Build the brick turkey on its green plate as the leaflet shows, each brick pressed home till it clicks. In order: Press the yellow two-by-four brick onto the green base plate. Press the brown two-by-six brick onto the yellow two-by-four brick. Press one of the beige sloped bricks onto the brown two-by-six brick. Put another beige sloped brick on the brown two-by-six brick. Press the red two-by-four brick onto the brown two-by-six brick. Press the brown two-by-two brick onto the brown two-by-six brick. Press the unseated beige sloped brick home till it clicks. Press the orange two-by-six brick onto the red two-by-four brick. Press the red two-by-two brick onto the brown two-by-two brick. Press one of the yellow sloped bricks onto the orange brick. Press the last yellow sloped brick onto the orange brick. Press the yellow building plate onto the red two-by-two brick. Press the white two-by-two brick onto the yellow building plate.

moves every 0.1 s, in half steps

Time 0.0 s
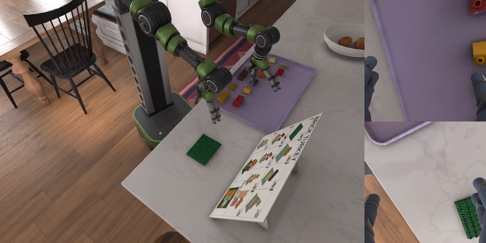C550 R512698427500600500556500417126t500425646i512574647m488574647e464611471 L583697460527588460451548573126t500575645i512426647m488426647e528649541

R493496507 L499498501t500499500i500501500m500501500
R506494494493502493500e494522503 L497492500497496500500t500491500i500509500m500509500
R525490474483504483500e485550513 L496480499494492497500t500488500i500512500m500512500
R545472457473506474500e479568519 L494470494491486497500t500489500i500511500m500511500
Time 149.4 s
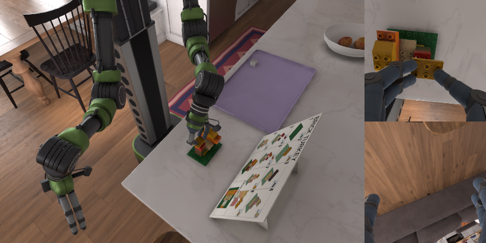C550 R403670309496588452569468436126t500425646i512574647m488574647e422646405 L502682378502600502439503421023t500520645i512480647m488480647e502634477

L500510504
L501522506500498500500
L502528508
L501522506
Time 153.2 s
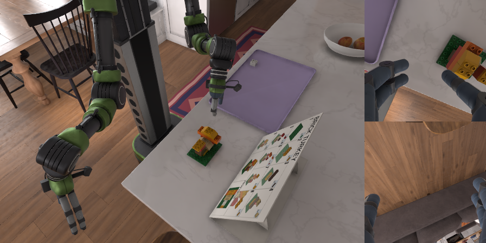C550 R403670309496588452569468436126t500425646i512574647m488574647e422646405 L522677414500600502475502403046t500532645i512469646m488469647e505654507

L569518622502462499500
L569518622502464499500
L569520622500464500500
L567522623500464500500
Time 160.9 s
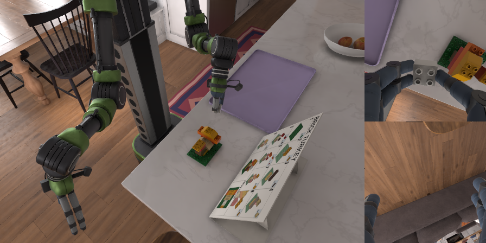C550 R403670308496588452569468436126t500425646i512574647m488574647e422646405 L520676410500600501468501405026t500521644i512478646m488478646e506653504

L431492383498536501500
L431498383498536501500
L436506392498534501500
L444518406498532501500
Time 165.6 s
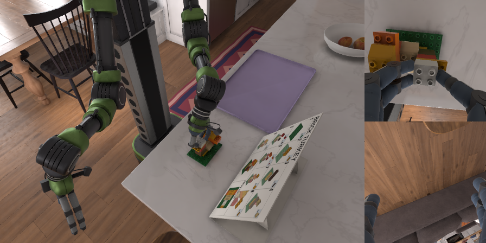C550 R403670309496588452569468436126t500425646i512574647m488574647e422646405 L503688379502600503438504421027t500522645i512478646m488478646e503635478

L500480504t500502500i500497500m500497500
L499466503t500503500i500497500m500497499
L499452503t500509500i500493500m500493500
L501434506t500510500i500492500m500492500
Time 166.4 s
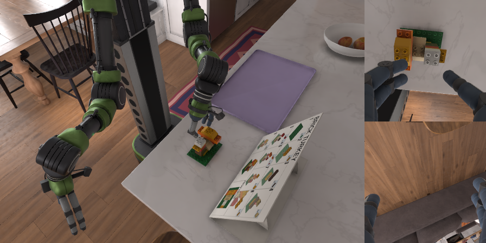C550 R403670308496588452569468436126t500425646i512574647m488574647e422646405 L505670384502600503438503421049t500534645i512468646m488468646e504636479

L555460609
L554484610
L549494598
L537500576
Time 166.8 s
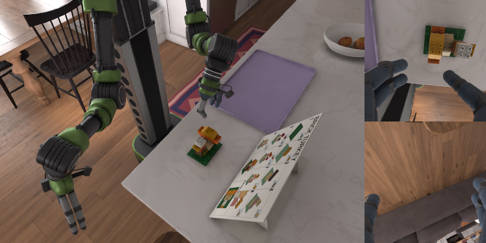C550 R403670309496588452569468436126t500425646i512574647m488574647e422646405 L514665401502600502439503421050t500534645i512467646m488468646e507645491

L527500554
L513500532
L506500515
hold
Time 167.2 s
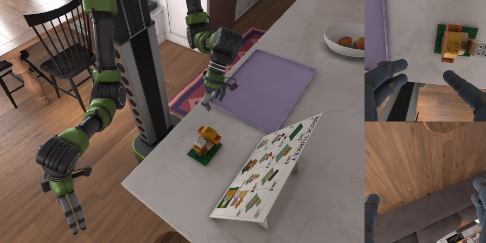C550 R403670308496588452569468436126t500425646i512574647m488574647e422646405 L517665408502600503438503421050t500534645i512467646m488468646e508647495

hold
L500498504
hold
hold
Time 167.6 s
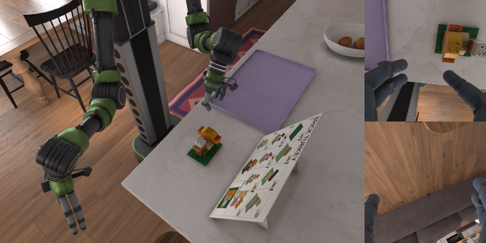C550 R403670309496588452569468436126t500425646i512574647m488574647e422646405 L517665408502600503439504421050t500534645i512467646m488468646e508647495

hold
hold
hold
hold
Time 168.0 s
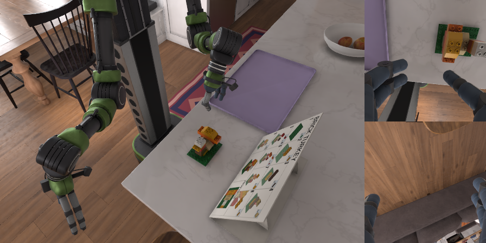C550 R403670309496588452569468436126t500425646i512574647m488574647e422646405 L517665408502600503439504421050t500534645i512467646m488468646e508647495

done
